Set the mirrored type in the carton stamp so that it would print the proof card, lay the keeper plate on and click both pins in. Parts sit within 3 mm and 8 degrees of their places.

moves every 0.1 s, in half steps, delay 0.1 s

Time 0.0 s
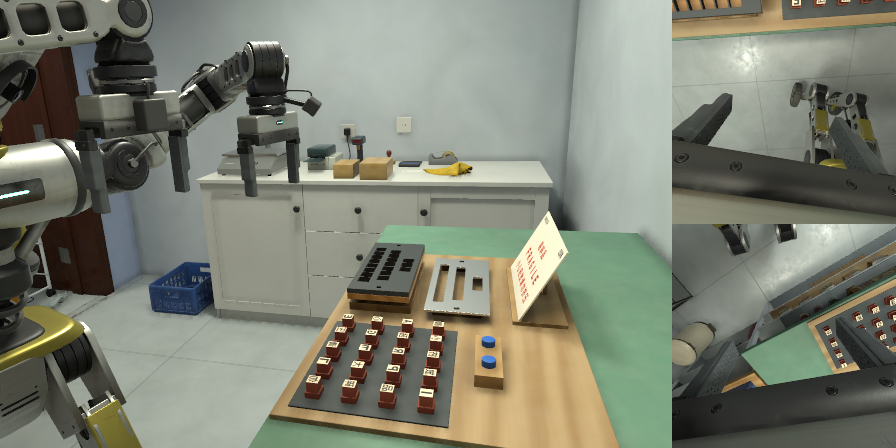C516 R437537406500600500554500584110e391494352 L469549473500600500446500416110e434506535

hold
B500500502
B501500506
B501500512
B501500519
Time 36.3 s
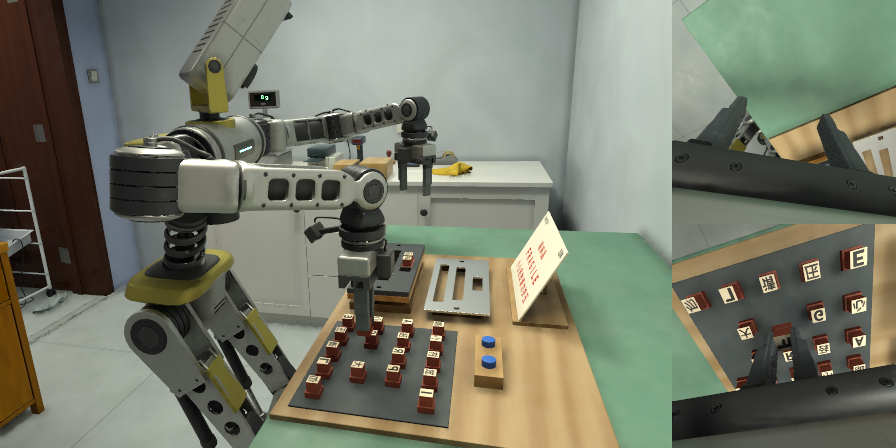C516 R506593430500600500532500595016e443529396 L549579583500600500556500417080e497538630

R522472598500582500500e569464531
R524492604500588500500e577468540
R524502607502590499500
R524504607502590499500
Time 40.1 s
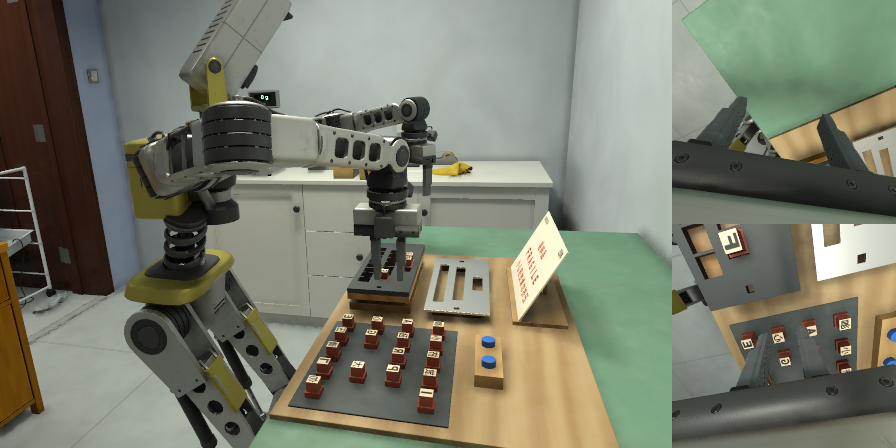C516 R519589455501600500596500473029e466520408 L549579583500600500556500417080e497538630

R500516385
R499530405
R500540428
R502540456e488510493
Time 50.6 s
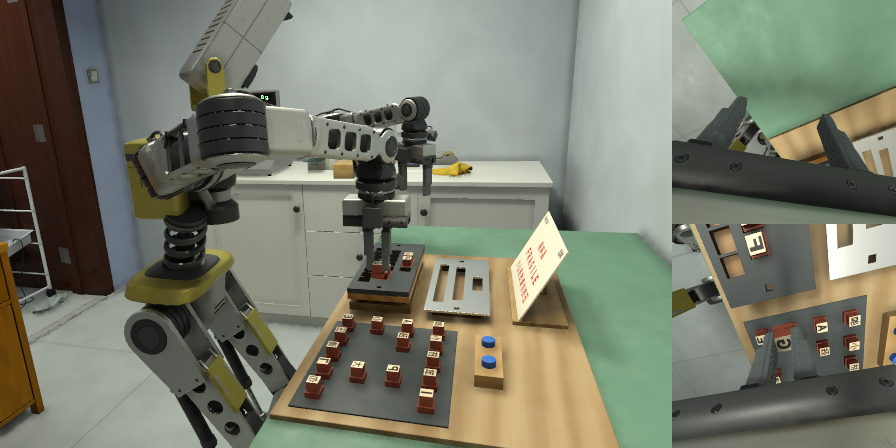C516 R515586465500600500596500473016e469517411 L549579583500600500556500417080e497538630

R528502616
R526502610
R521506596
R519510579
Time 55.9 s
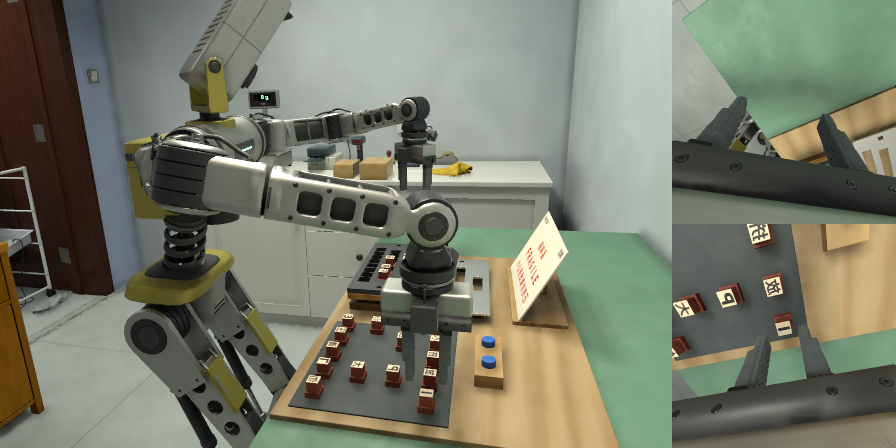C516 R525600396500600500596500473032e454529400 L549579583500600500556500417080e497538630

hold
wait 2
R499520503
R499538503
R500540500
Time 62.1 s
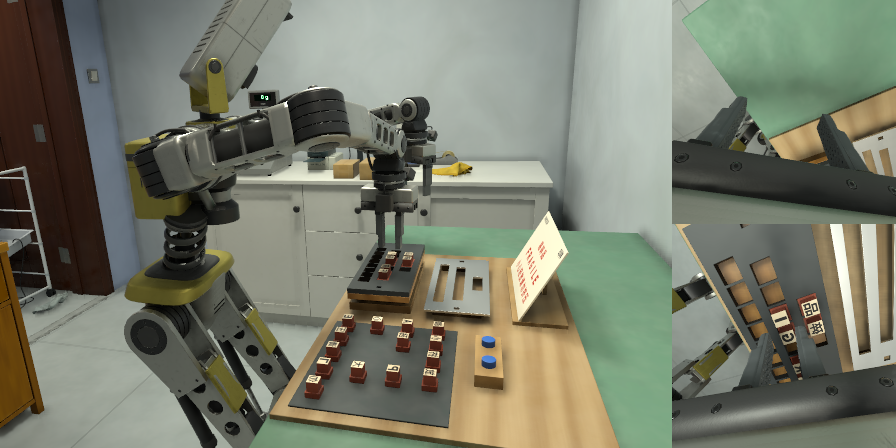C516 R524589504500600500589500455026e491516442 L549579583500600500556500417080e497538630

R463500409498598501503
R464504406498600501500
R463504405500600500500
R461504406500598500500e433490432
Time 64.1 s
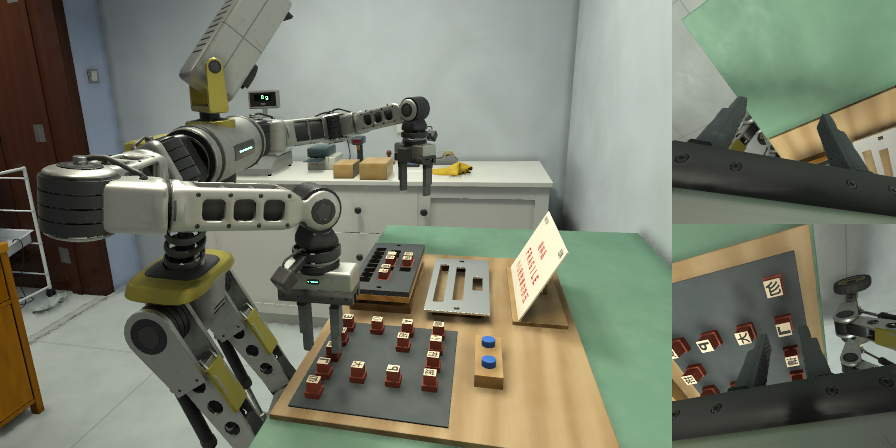C516 R490600419500600500404500527032e423534393 L549579583500600500556500417080e497538630

hold
hold
R498520501
R499538503
R501540502
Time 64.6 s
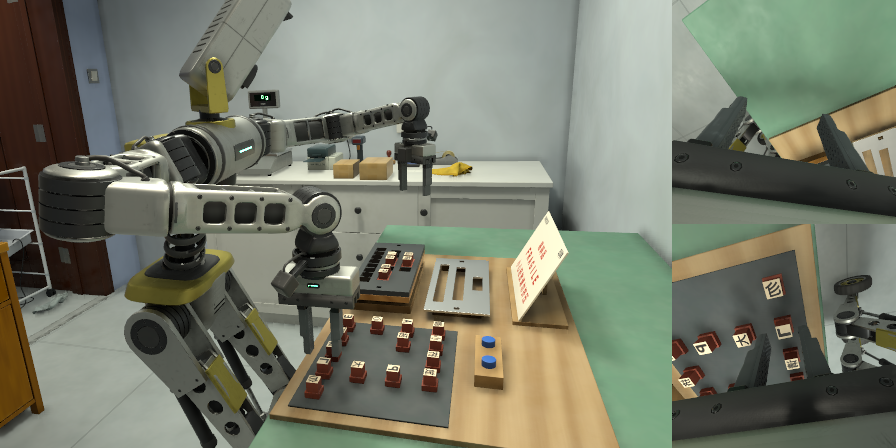C516 R490603420500600500404500527032e423534393 L549579583500600500556500417080e497538630

R500530500
R500516500
hold
R500500500
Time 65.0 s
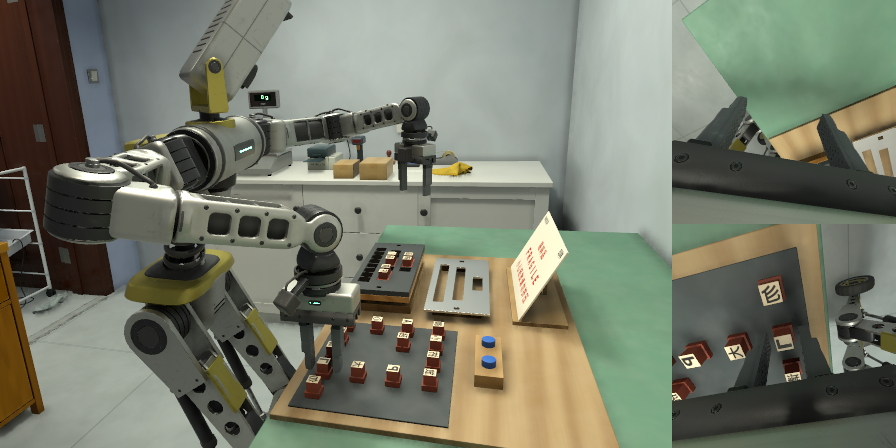C516 R490608420500600500404500527032e425534393 L549579583500600500556500417080e497538630

R500500500500500500478
hold
hold
hold
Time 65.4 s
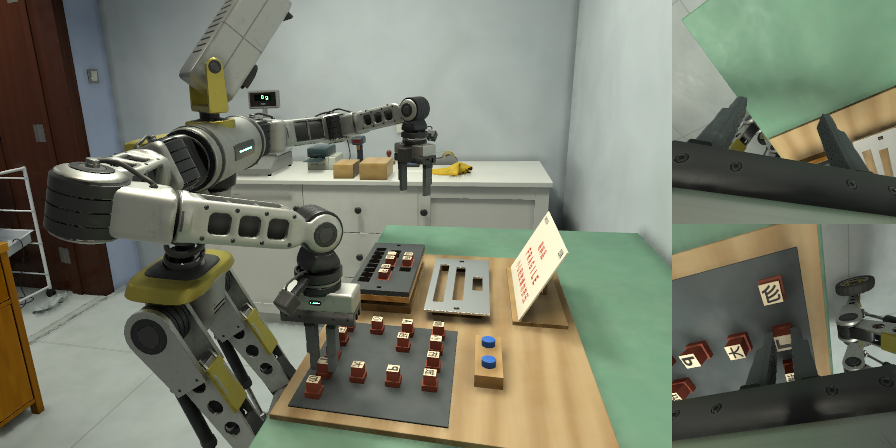C516 R490608420500600500404500527016e425534393 L549579583500600500556500417080e497538630

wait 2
R500478500500500500490
R498450501
R503422508500492500500
R509408520501480502500
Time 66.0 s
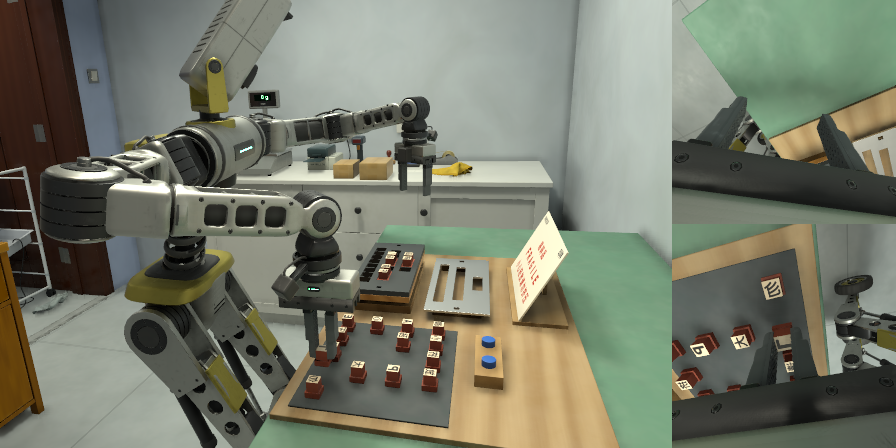C516 R490601420500600500404500526016e424534393 L549579583500600500556500417080e497538630

R520422552501452502500
R531448578500424500500
R538476593500412500500
R539494597500408500500
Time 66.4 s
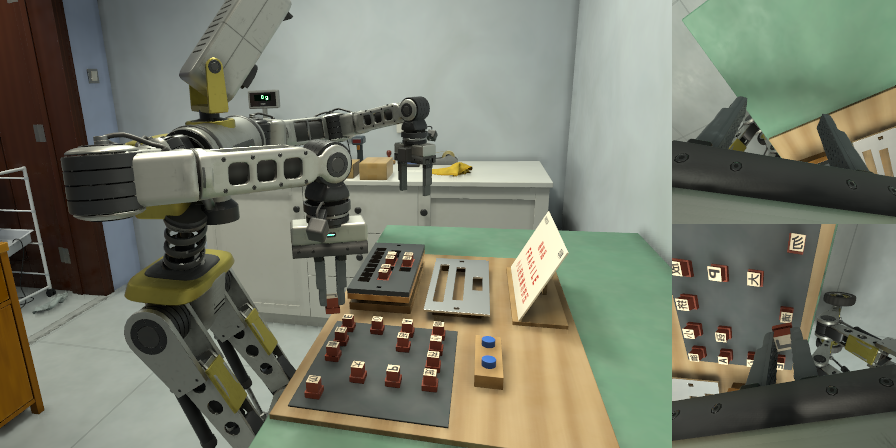C516 R495586433500600500401500483016e431528394 L549579583500600500556500417080e497538630

R539500597500408500500
R537502595502408499500
R537502595502406499500
R537500595502406499500
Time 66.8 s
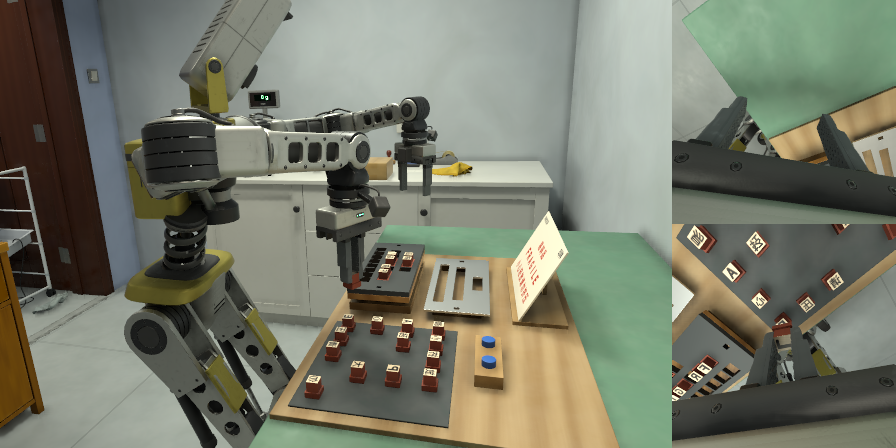C516 R503586454500600500436500423016e452522400 L549579583500600500556500417080e497538630

R537500595500408500500
R539502597500408500500e584490564
R539502597500406500500e578494570
R537500595502406499500e570502571
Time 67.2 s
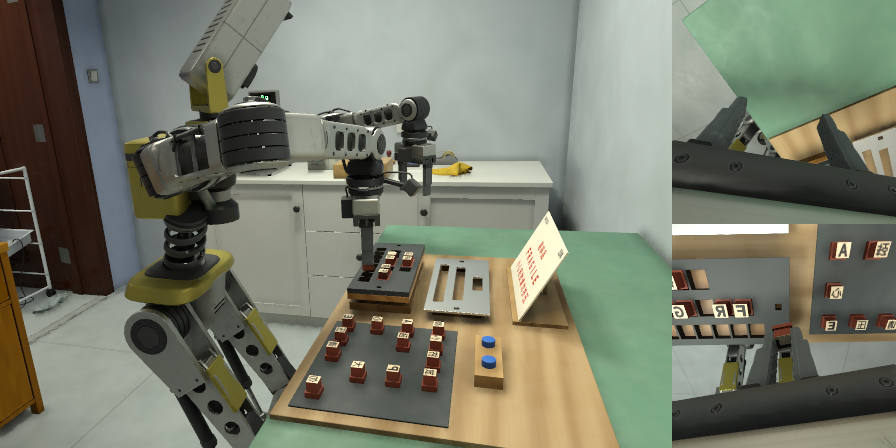C516 R512586476500600499503499400016e472520413 L549579583500600500556500417080e497538630

R537500595503408501500e563504576
R539500594500408500500
R539500594500408500500
R535502592502410499500
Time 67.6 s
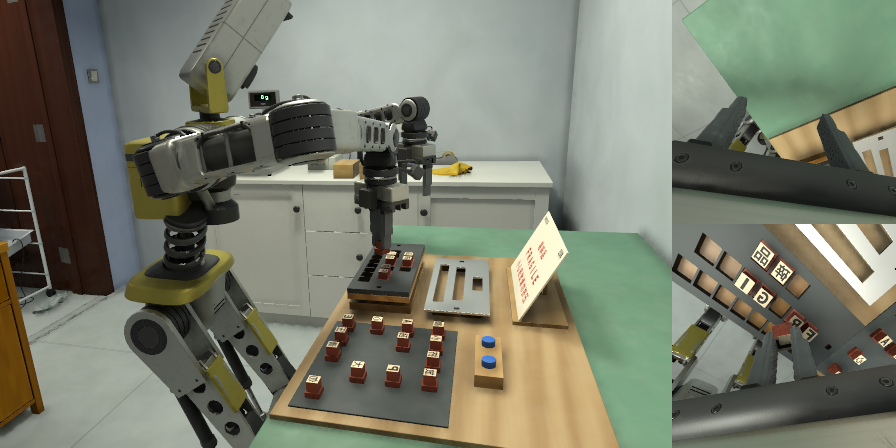C516 R520586497499600499567500426016e487521431 L549579583500600500556500417080e497538630

R532506580502424499500
R527510566502442499500
R518514545502464499500
R511516527501484497500
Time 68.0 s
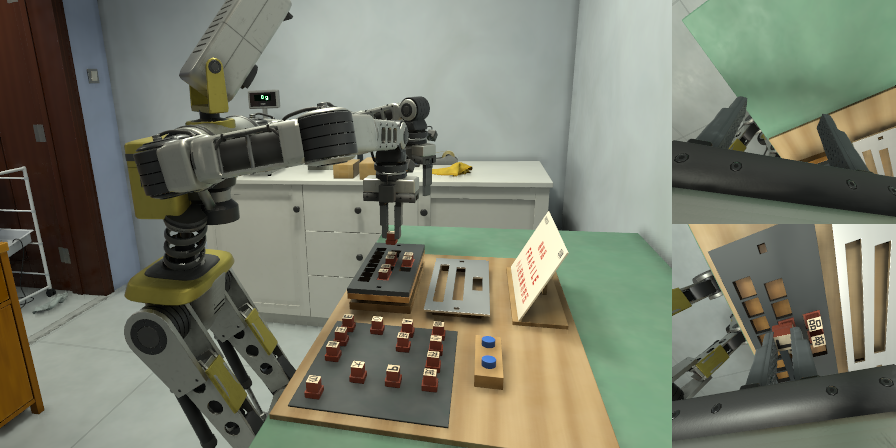C516 R526588514499600500595501470016e495524448 L549579583500600500556500417080e497538630

R506510513
R502504503500500500500
hold
hold
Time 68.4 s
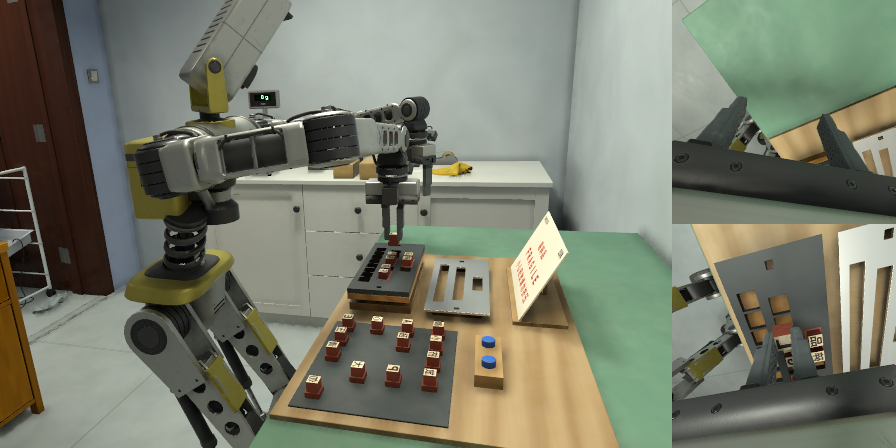C516 R527590516500600500596500473016e496526451 L549579583500600500556500417080e497538630

R499514498
R499528498
R500532500
R500528500
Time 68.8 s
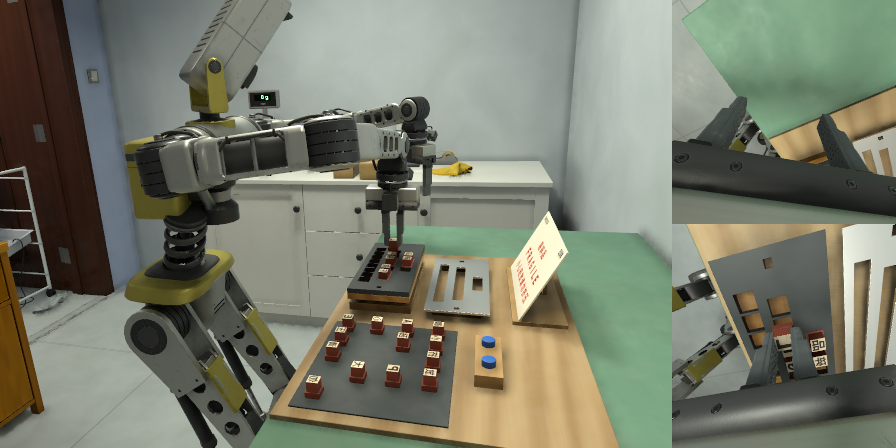C516 R527593516500600500596500473016e496528451 L549579583500600500556500417080e497538630

R500524500
R502518499
R502510499
hold
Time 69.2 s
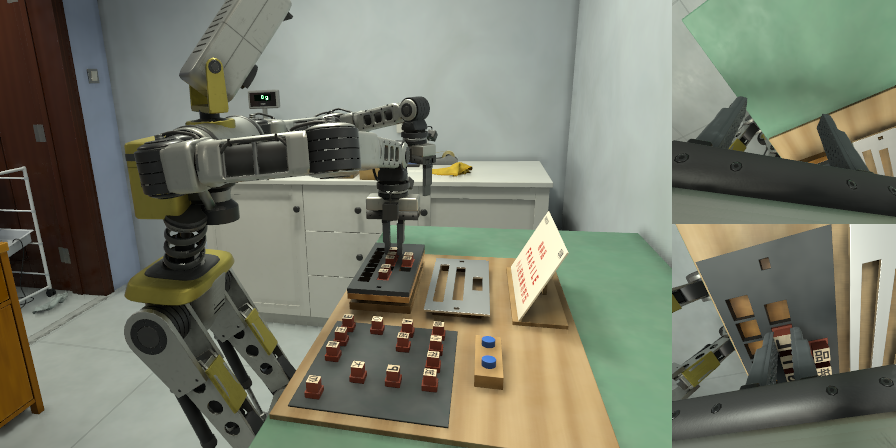C516 R527598516500600500596500473016e497530452 L549579583500600500556500417080e497538630

hold
R500500500500500500510
hold
hold
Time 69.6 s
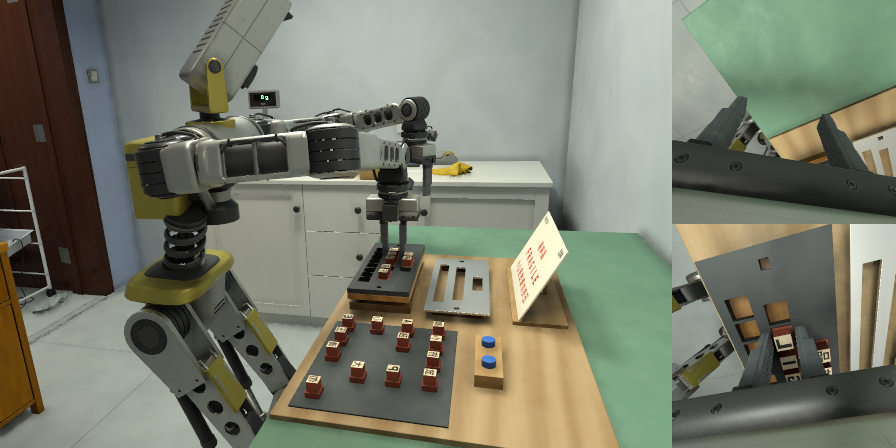C516 R527598516500600500596500473026e497531452 L549579583500600500556500417080e497538630

hold
R500496500
R500478500
R498460494
R486454468
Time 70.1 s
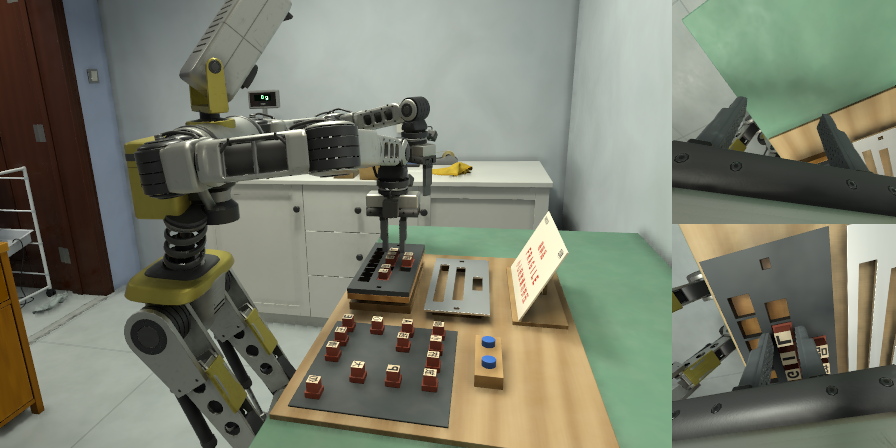C516 R527595516500600500596500473026e497530451 L549579583500600500556500417080e497538630

R472458440500500500503
R460476416
R453496401e454490403
R451506395e445494404
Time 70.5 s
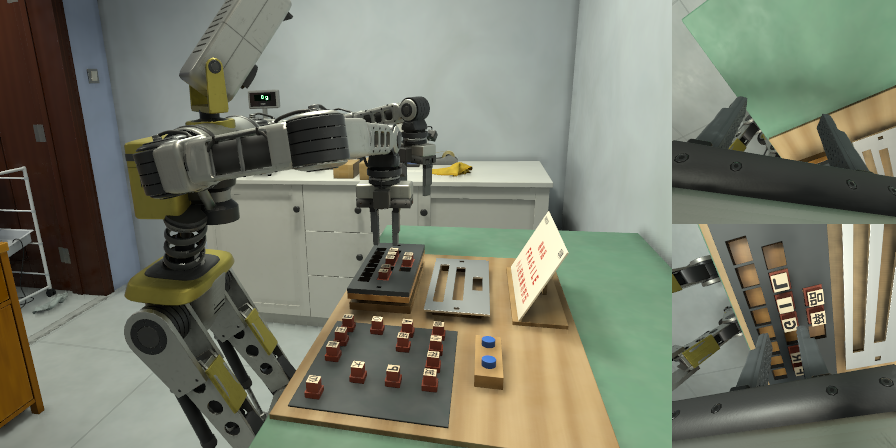C516 R521588501501600500596499473029e492525438 L549579583500600500556500417080e497538630

R451508395498500501503e436500405
R453508397e430502414
R453508397
R454510399
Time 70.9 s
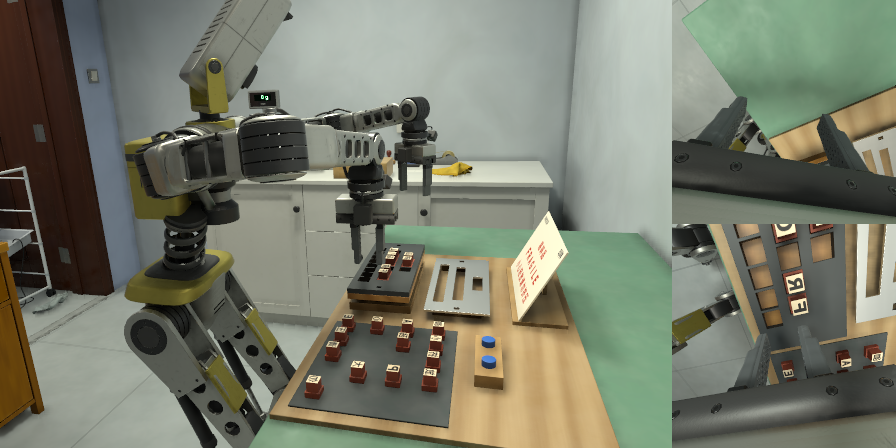C516 R510590478501600500596499473032e478524418 L549579583500600500556500417080e497538630

R454518403
R463530424
R475540445
R485538467
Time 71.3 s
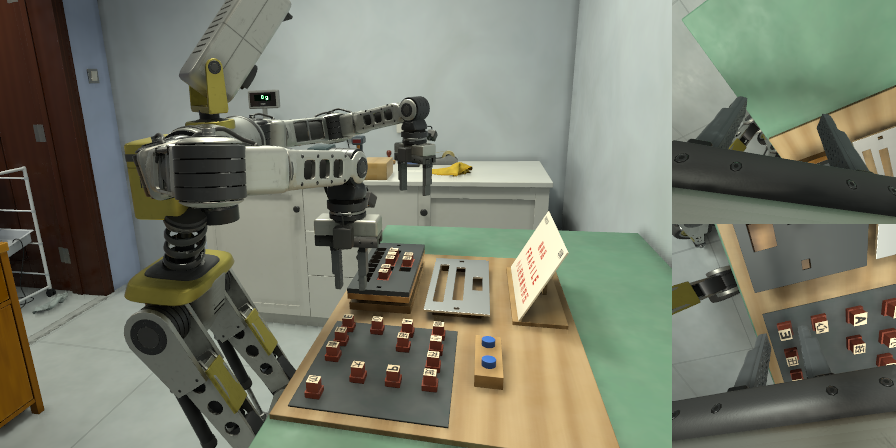C516 R501595459500600500596500473032e459528403 L549579583500600500556500417080e497539630

R493528483
R497514492
hold
hold
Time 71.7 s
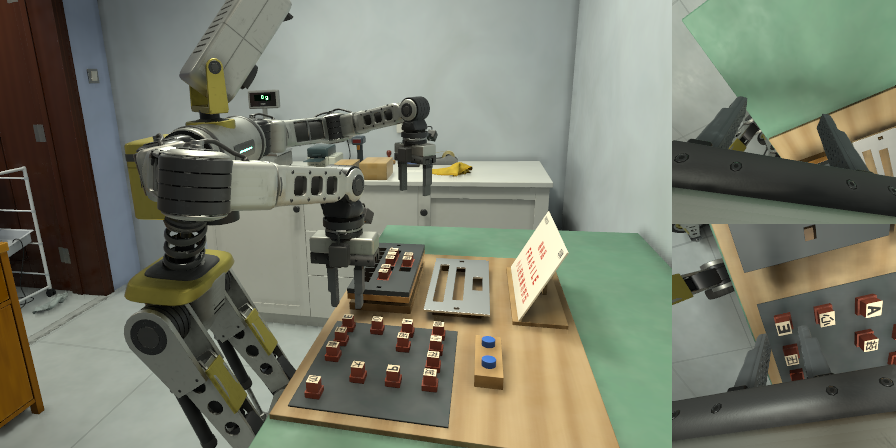C516 R500600455500600500596500473032e455531400 L549579583500600500556500417080e497539630

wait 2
R501520502
R501538502
R500540500501498502500e506510501
R500530500e507504503
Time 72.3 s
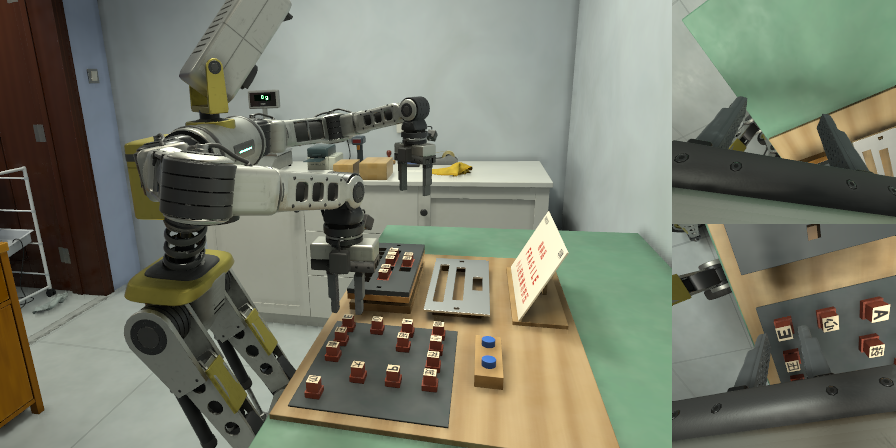C516 R500604456500600500596500473032e456533401 L549579583500600500556500417080e497539630

R502516499
hold
hold
R500500500500500500478
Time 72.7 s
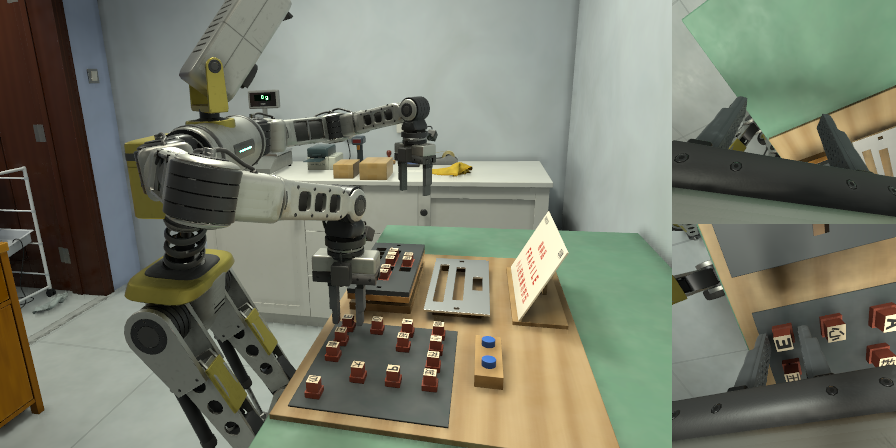C516 R500608456500600500597501474032e457534401 L549579583500600500556500417080e497538630

hold
hold
hold
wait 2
R500474500
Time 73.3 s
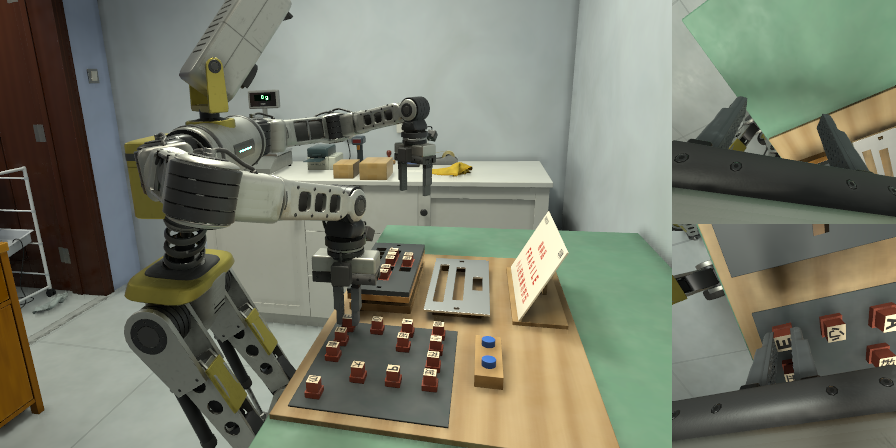C516 R500608456500600500597500474017e457534401 L549579583500600500556500417080e497538630

R499444503
R504414514
R514400532
R530424566
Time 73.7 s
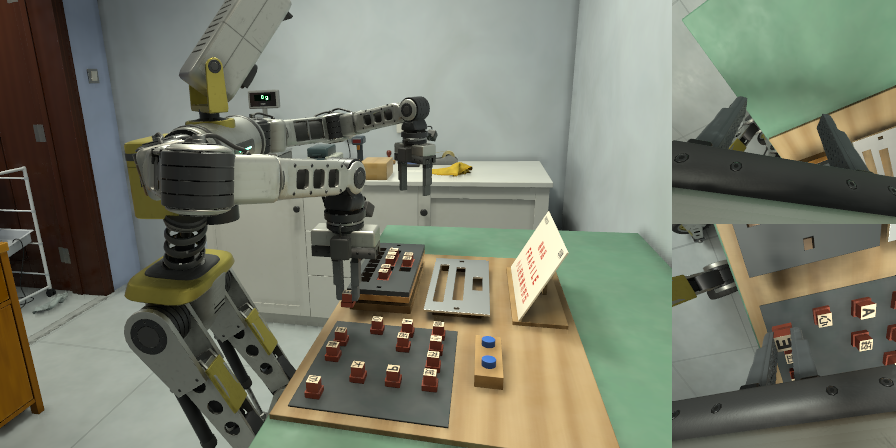C516 R501594458500600500597500474017e456530401 L549579583500600500556500417080e497538630

R543460596e591466564
R551486612500502500500e601474582
R552496617e595486591
R551502620e587494601
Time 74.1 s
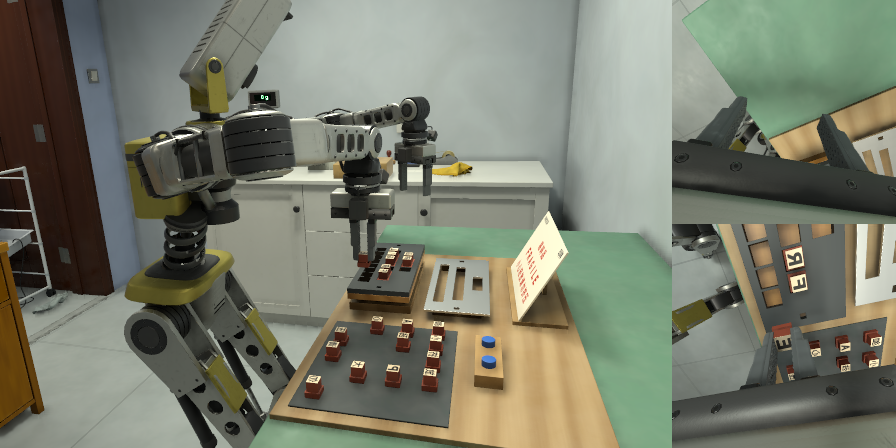C516 R510585479499600499596501473017e473522414 L549579583500600500556500417080e497538630

R553504619
R554504616
R553502614
R545506602
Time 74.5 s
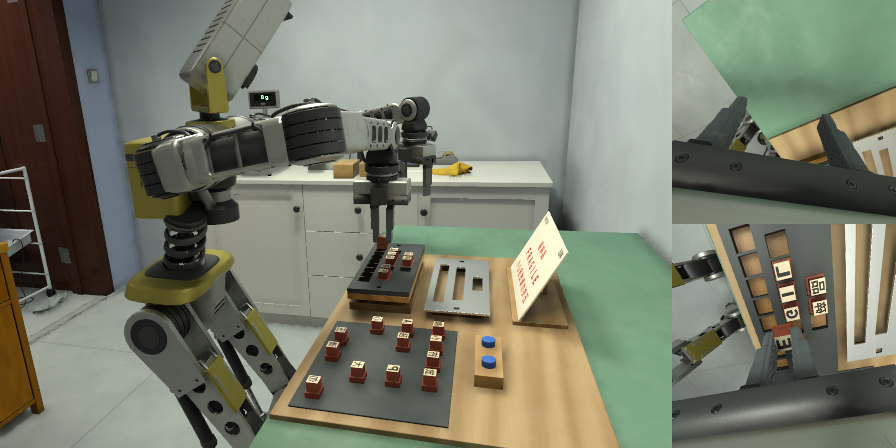C516 R521586505499600500596501473016e490522437 L549579583500600500556500417080e497538630

R538510585
R528516556
R517518532
R509514513
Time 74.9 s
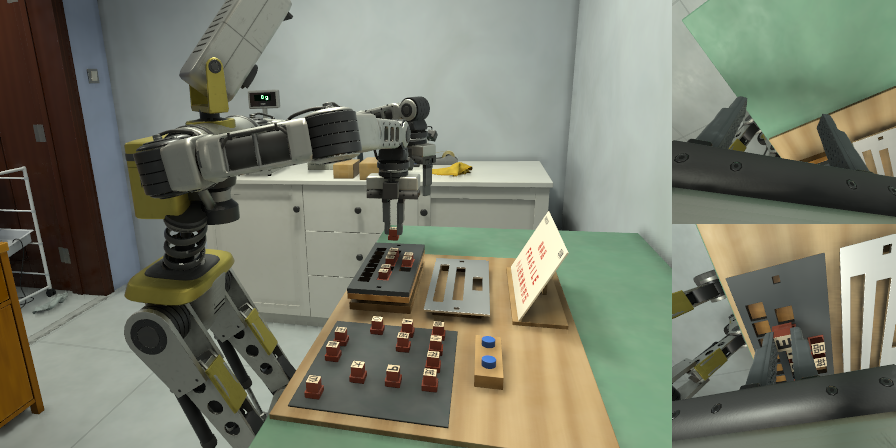C516 R528588521499600500596501473016e497525456 L549579583500600500556500417080e497538630

hold
hold
hold
R502514499
R502528499
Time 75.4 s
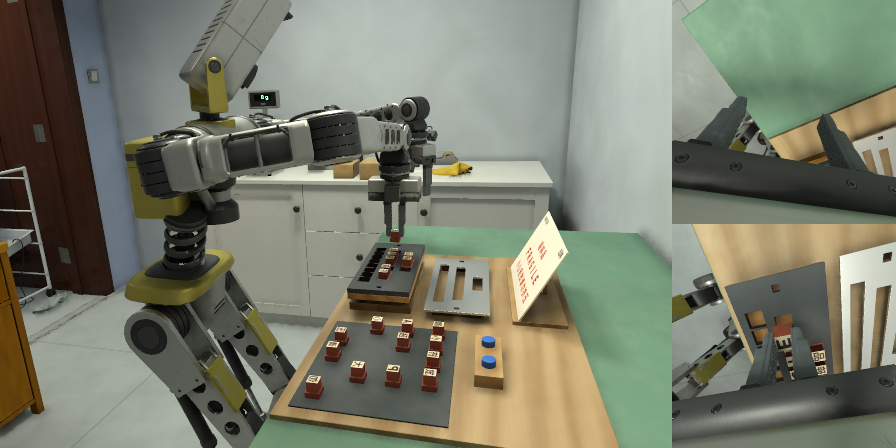C516 R529589522500600500596500473016e497526458 L549579583500600500556500417080e497538630

R502534499
R500530500
R500524500
R501518497
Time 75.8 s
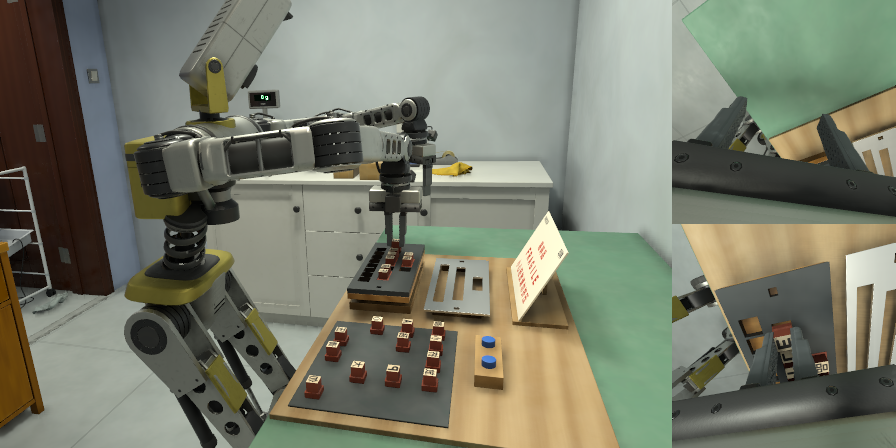C516 R529596522500600500596500473016e498529458 L549579583500600500556500417080e497538630

R501510497
R502504499
hold
hold
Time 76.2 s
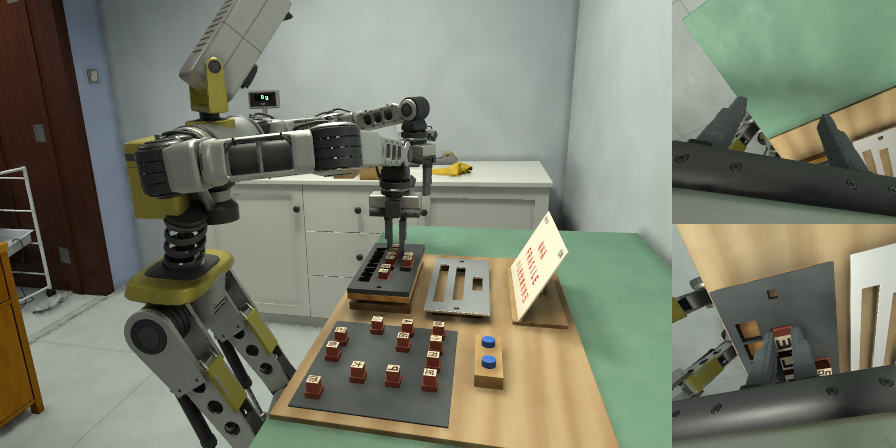C516 R529598522499600500596501473016e498531458 L549579583500600500556500417080e497538630

R502502499499500498510
hold
hold
hold
R498496501
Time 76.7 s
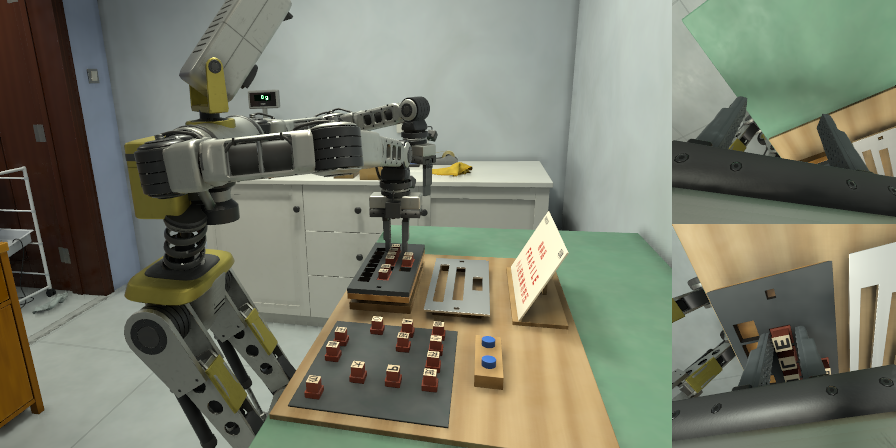C516 R530599522500600500596500473026e498531458 L549579583500600500556500417080e497538630

R499474498
R501454490
R503452457
R506460419500500500503
